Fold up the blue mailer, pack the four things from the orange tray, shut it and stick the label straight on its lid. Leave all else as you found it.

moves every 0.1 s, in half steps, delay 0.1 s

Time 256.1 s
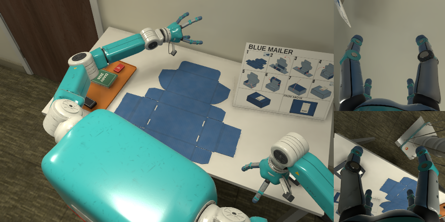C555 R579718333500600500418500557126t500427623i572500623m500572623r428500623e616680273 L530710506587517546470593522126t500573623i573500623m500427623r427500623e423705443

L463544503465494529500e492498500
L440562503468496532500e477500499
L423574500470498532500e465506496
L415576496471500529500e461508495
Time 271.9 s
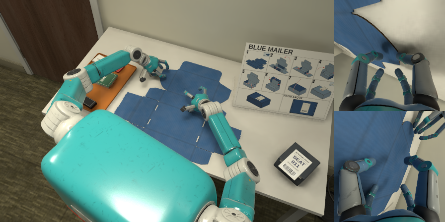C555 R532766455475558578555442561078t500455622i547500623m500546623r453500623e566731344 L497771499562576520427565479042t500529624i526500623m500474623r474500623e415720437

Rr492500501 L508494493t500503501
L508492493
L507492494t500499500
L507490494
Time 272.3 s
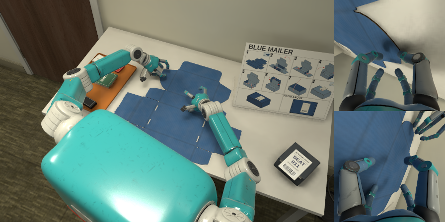C555 R532766455474558578555443561079t500454622i547500623m500546623r453500623e566730344 L497770499562576520427565479045t500532625i526500623m500474623r474500623e415720437

L507488494t500496499
Rt500479499 L508488493t500495499
L508488493t500494498
L510486493t500494498
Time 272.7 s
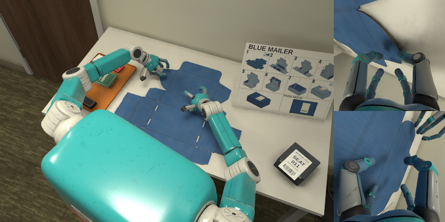C555 R532766455474558577555443561079t500454623i547500623m500546623r453500623e566730344 L497768499562576520427565479044t500531624i526500623m500474623r474500623e414719437

Rt500480499 L510486493t500493498
L512484492t500493498
Rr493500500 L517482493t500493498e501490504
L519480492t500493498
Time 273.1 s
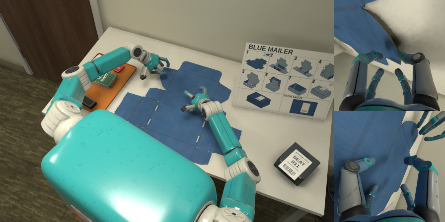C555 R532766455474558577555442561079t500454623i547500623m500546623r453500623e566730344 L498765499562576520427565479042t500529623i526500623m500474623r474500623e414717438

Rt500481499 L520480490t500493498
L522480489
L524482489t500494499
Rr494500500 L528484490t500496500
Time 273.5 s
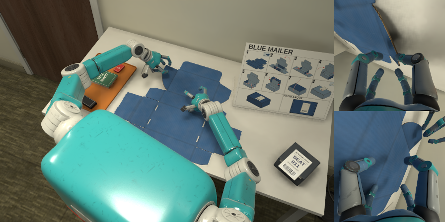C555 R532766455475558577555442561079t500454623i547500623m500546623r453500623e566730344 L500761497562576520427565479037t500524622i526500623m500474623r474500623e414715439

L536488487
R496514495t500482500 L534494488t500500501
R492486488t500485500r496500500 L488506503t500503502
R483458478e519502488 L435514521498500501500t500506503
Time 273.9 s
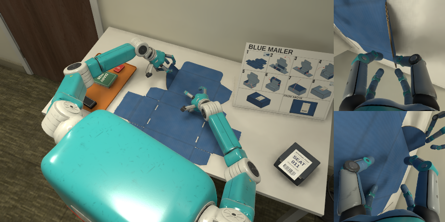C555 R532764453475559577555443562090t500443624i547500623m500547623r449500623e567731343 L501761497562576519427565478035t500522622i526500623m500474623r474500623e415715439

R466458456t500492499r502500500 L414510513496498514500t500506502
R450478431t500508500r504500500 L424506489491500528500
R447498420t500513500 L437508477489500534500t500502500
R446500422t500512500r503500499 L441508476490500536500
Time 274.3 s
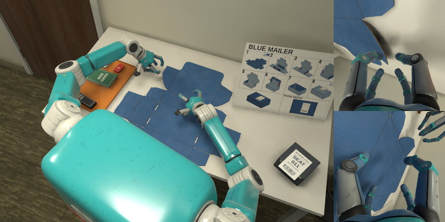C555 R523760441475559577555443561087t500446623i547500623m500547623r451500623e569738335 L487763496549586515418551475039t500526624i526500623m500474623r474500623e408711439

R441500421r502500500 L439510476490500538500
R443502421t500503500 L440510474488500537500
R446506422e485536456 L443508475488500537500
R450514431 L443510475490500536500
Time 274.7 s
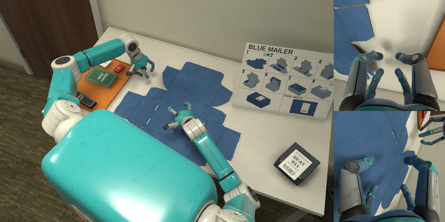C555 R512761424475558577555443561080t500453623i547500623m500547623r453500623e566747325 L473765491523597507407524472039t500526623i526500623m500474623r474500623e406707440

R468532455 L443510475490500536500
R486546481499498498500 L447510476489500534500
R496534495 L466506485494500523500
hold
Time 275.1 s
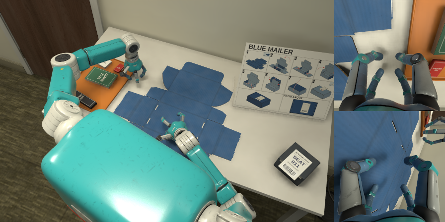C555 R507766418474558578554442561075t500458622i547500623m500547623r455500623e563751320 L462768486501600501404501471039t500526623i526500623m500474623r474500623e406705441

Rt500494501
Rt500493501r497500500
Rt500492501r496500500 L500498500
Rt500491501
Rt500490501r495500500 Lt500487501i514500501m500486501r508500501
Rt500489501 Lt500479495i519500502m500481502r516500494
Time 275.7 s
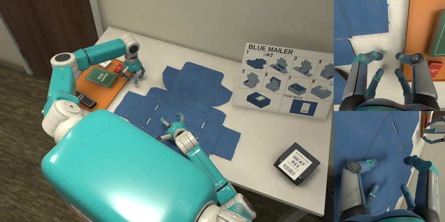C555 R507766418474558577554443561075t500458622i547500623m500547623r456500623e563751320 L462768486500600501404501471039t500524624i528500623m500472623r474500623e406705441

Rt500488501r494500500 Lt500473487i519500502m500481502r517500493
Rt500487501r493500501 Lt500471477i519500500m500481500r517500492
Rt500486501 Lt500476478i519500499m500481499r515500491
Rt500485501r492500501 Lt500481481i520500498m500480498r515500490
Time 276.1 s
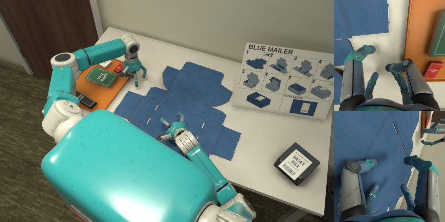C555 R507766418474558577554443561075t500458623i547500623m500547623r456500623e563751320 L462768486500600501404501471028t500490604i552500625m500448625r494500616e406705441

Rt500484500 Lt500486484i519500496m500481496r514500489
Rt500483500r491500500 Lt500492486i519500494m500481494r513500487
Rt500482500 Li519500493m500481493r512500487
Rt500481500r491500500 Li518500492m500482492r511500487
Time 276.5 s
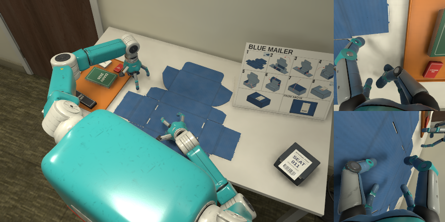C555 R507766418474558577554443561076t500457623i547500623m500547623r455500623e563751320 L462768486500600501404501471037t500476586i574500620m500426620r508500604e406705441

Rr490500500 Lt500500498i515500492m500485492r510500486
Rt500480499 Li512500493m500488493r509500486
Rt500480499 Lt500501502i509500495m500491495
R504518499t500479499r490500500 Lt500501503i507500496m500493496r506500488
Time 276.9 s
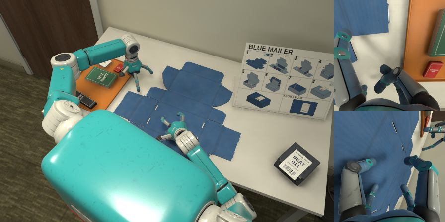C555 R507766418474558577554443561077t500456623i547500623m500547623r454500623e563751320 L462768486500600501404501471054t500475582i592500610m500408610r513500597e406705441

Li506500496m500494496
Rr490500499 Li506500496m500494496r506500489
Rt500479498 L499498498r506500489
Lr505500489
Lr505500489
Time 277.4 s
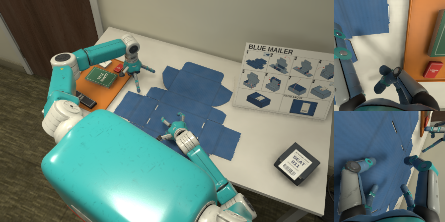C555 R507766418474558578554442561078t500455623i547500623m500547623r453500623e563751320 L462768486500600501404501471060t500475581i599500606m500401606r513500595e406705441

Lr505500489
L501502502r505500489
R501522498498502499500 L509516503498502501500i500500499m500500499
R501526498497504497500 L518530503498506501500
R501530496495506497500 L522538504498508501500i500500499m500500499
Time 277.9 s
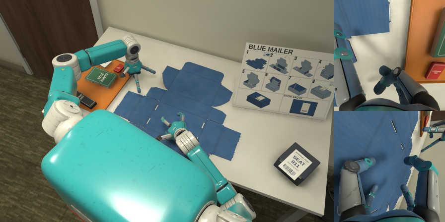C555 R507766418475557578555442560078t500455622i547500623m500547623r453500623e563751320 L465772486500600500404500474059t500475581i597500607m500403607r513500594e409707441

R499534496495506497500r491500500 L521536506500506500500r505500488
R499538496495506497500 L516526504500504500500
R499540496495506497500 L510514499i503500498
R499544496495506497500 L506510498i503500498m500497498
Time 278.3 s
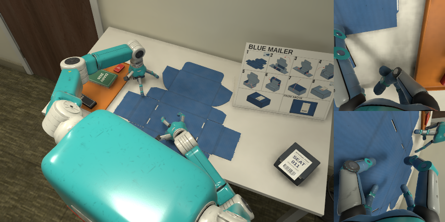C555 R507766418477558579556442559077t500456622i547500623m500547623r454500623e561752319 L468777486500600500403500476057t500475580i597500608m500405608r513500594e414710441

R499546498493506498500 L508510498
R499548498t500478500r490500501 L520506496
L532502497
R501500502500500500500r489500501 L491500505
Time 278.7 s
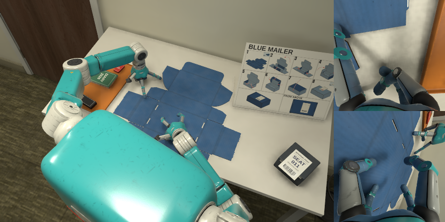C555 R507766418479558578557442558076t500457621i547500623m500547623r455500623e560752319 L472779485500600500403500476060t500475580i599500606m500401606r513500594e417711441

Rt500477500
hold
Rt500485499r503500500 Li498500502
R499512498t500486499r505500499
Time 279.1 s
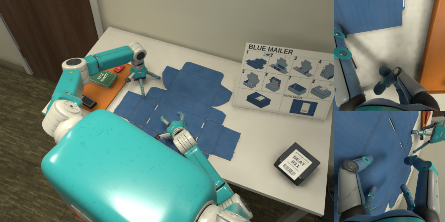C555 R507765419478558579557442558084t500449623i547500623m500547623r447500624e560752320 L469779486500600499403500476060t500475579i599500606m500401606r513500594e415711441

R498518499t500488499r506500499 L515498495i499500501
R497532497498502499500t500489500 L556496485
R497542497496504499500t500489500r503500500 L579494479
R500538500 L563494479
